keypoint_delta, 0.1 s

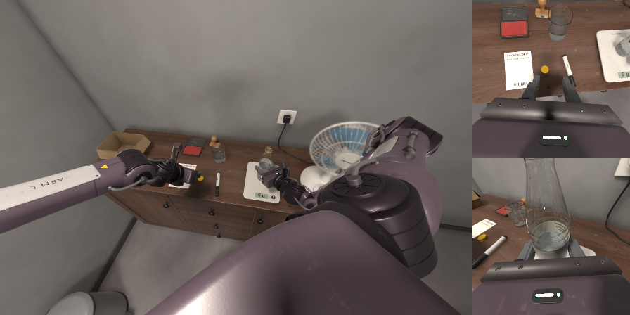R 127 593 448, -41 34 85, 90 0 43, 55. L -182 542 370, 19 82 54, 95 0 -33, 46. Camera 696, 0 76 64, 100 0 0

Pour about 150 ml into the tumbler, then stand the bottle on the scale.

R501507499505500503496500499 L500500500500500500500500499
